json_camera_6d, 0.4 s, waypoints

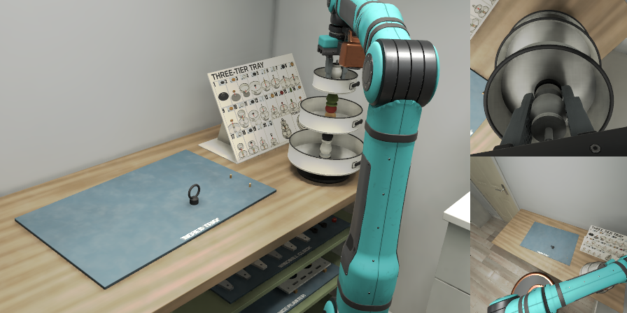R 290 -228 1517, -4 90 44, 98 -6 20, 32. Camera 1497, 4 -90 -43
{"arm": {"position": [0.290, -0.228, 1.517], "rotation": [-0.209, -0.434, 0.876, 0.977, -0.059, 0.204], "gripper": 0.032}}

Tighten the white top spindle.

{"arm": {"position": [0.291, -0.229, 1.517], "rotation": [-0.217, -0.436, 0.873, 0.976, -0.068, 0.208], "gripper": 0.042}}
